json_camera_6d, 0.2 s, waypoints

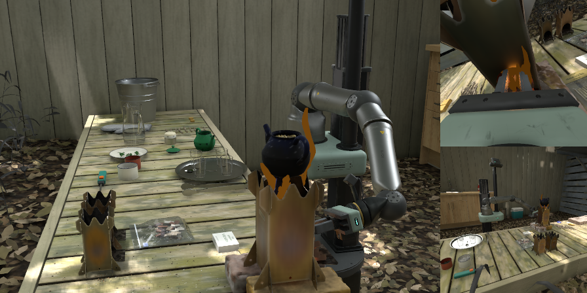R 204 201 1135, -96 25 -15, -15 1 99, 22. Base. Camera 679, -2 -96 -28
{"arm": {"position": [0.204, 0.201, 1.135], "rotation": [-0.252, -0.967, -0.033, -0.153, 0.006, 0.988], "gripper": 0.022}, "base": [0.000, 0.000, 0.000]}

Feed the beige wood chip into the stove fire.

{"arm": {"position": [0.271, 0.187, 1.143], "rotation": [-0.257, -0.966, -0.033, -0.148, 0.006, 0.989], "gripper": 0.031}, "base": [0.000, 0.000, 0.000]}
